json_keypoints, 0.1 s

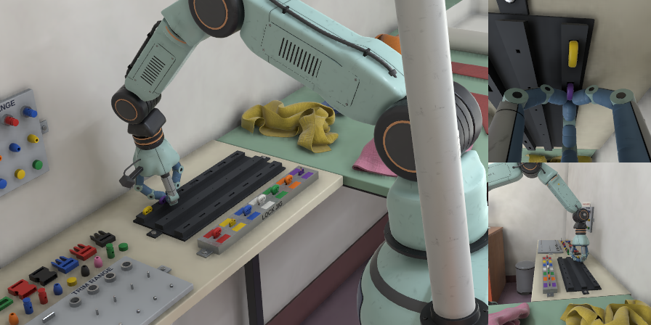R 537 -240 17, -5 -20 -98, 72 -69 10, 4, tips 0 -12 133, 10 7 133, -6 3 132. Base. Camera -176 1067 855, 34 -82 -46, -94 -34 -7
{"arm": {"points": [543.3, -216.2, 134.8, 528.5, -231.9, 16.2, 546.0, -248.7, 18.7], "thumb": [0.0, -12.2, 132.6], "index": [9.7, 6.5, 132.8], "middle": [-5.9, 3.2, 131.7]}, "base": [0.0, 0.0, 0.000]}

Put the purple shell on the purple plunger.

{"arm": {"points": [543.2, -216.2, 134.9, 529.1, -232.6, 16.4, 545.1, -248.0, 18.7], "thumb": [0.0, -11.0, 132.4], "index": [8.0, 4.6, 131.3], "middle": [-6.1, 3.2, 131.7]}, "base": [-0.1, 0.0, 0.000]}
